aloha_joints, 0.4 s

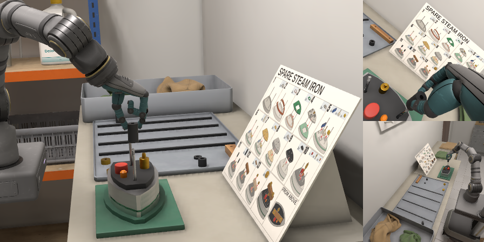R joints 66 32 11 66 32 71 -63, 409 -367 195, 0 17 -99, 100 1 0, 7, tips 13 26 104, 13 53 105, 5 38 52. Torso joints 464. Base. Camera 355 -1471 467, 13 96 -24, 99 -15 -4
[1.157, 0.565, 0.191, 1.156, 0.553, 1.242, -1.093, 0.08, 0.013, 0.026, 0.104, 0.013, 0.053, 0.105, 0.005, 0.038, 0.052, 0.464, 0.000, 0.000, 0.000]

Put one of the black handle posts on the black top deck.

[1.163, 0.580, 0.192, 1.141, 0.550, 1.244, -1.098, 0.00, 0.014, 0.039, 0.100, 0.014, 0.041, 0.101, 0.005, 0.038, 0.052, 0.464, 0.000, 0.000, 0.000]
